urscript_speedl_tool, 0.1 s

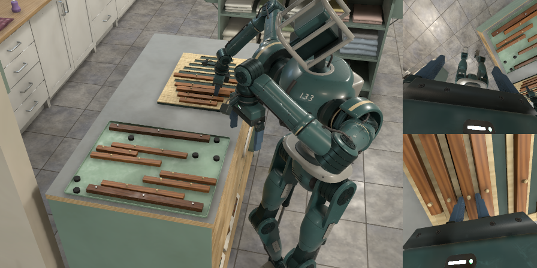R 58 1257 1877, -14 98 16, 24 -12 96, 25. L 115 851 1043, 0 100 0, -50 0 87, 110. Base. Camera 1297, -1 63 78, 100 1 0

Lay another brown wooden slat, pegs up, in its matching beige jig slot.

speedl(in_tool([0.020, 0.000, 0.004, 0.00, -0.05, 0.01]), a=5) # right
rq_move(255) # right
speedl(in_tool([0.000, 0.000, 0.000, 0.00, 0.00, 0.00]), a=5) # left
rq_move(0) # left
set_base([0.000, 0.000, 0.00])
